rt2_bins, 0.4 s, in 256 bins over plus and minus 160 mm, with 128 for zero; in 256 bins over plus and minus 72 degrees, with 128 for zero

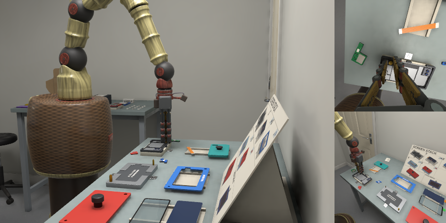R 491 -149 44, 1 0 -100, 16 -99 0, 18. Camera 700 -1575 389, -14 98 -16, 99 14 -2

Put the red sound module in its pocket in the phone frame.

0 112 114 143 128 128 133 189
